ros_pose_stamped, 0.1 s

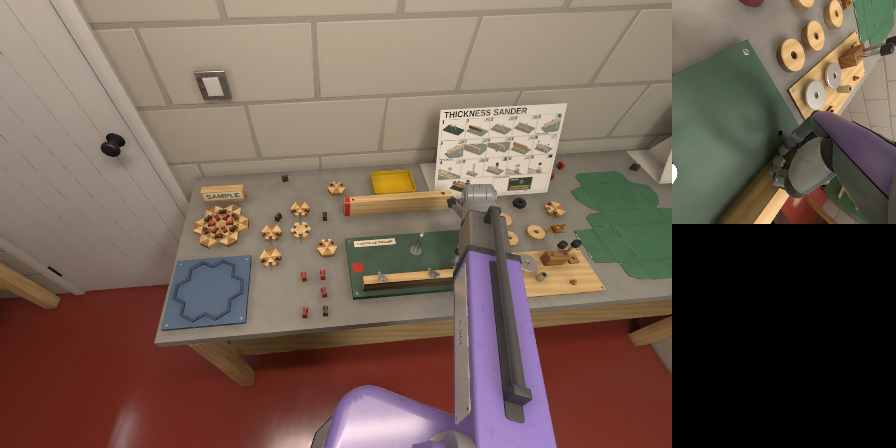R 554 9 48, -56 27 -78, 31 -81 -50, 5, tips 15 32 122, 16 66 122, 7 36 87, -9 30 77, -18 32 70. Base. Camera 27 196 829, 57 20 -80, 33 -94 0
pose: {position: {x: 0.5537, y: 0.0094, z: 0.0485}, orientation: {x: -0.918, y: -0.225, z: 0.253, w: 0.209}}
gripper: {position: 0.0046}
thumb: {thumb_x: 0.0153, thumb_y: 0.0315, thumb_z: 0.1217}
index: {index_x: 0.0161, index_y: 0.0661, index_z: 0.1223}
middle: {middle_x: 0.0066, middle_y: 0.0360, middle_z: 0.0867}
ring: {ring_x: -0.0087, ring_y: 0.0301, ring_z: 0.0771}
little: {little_x: -0.0184, little_y: 0.0321, little_z: 0.0699}
base: {forward: 0.0000, left: 0.0000, turn_left: 0.000}

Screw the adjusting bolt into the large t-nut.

pose: {position: {x: 0.5518, y: 0.0095, z: 0.0462}, orientation: {x: -0.925, y: -0.221, z: 0.246, w: 0.185}}
gripper: {position: 0.0016}
thumb: {thumb_x: 0.0152, thumb_y: 0.0334, thumb_z: 0.1217}
index: {index_x: 0.0161, index_y: 0.0631, index_z: 0.1223}
middle: {middle_x: 0.0066, middle_y: 0.0361, middle_z: 0.0869}
ring: {ring_x: -0.0090, ring_y: 0.0310, ring_z: 0.0774}
little: {little_x: -0.0183, little_y: 0.0323, little_z: 0.0710}
base: {forward: -0.0001, left: 0.0001, turn_left: 0.000}
